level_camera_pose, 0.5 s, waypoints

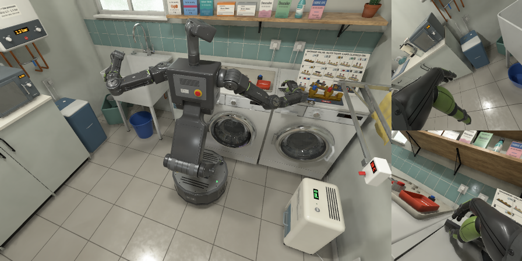R 658 815 1326, -17 67 72, 1 -73 68, 23, tips 15 27 125, 24 65 126, 6 67 125, -10 40 66, -21 40 59. L -667 682 1336, 1 100 0, 99 -1 -11, 96, tips 15 12 123, 21 -106 124, 4 -106 125, -13 -107 122, -28 -104 102. Base. Camera 1700, -4 68 73, 100 5 0
R665704581483567572501427568023t500500500i500500500m500500500r500500500l500500500 L333671584501600500599499489096t500500500i500500500m500500500r500500500l500500500 B500500500

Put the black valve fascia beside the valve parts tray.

R665704582483567572501427568021t500502500i500501500m500498500r500500501l500499500
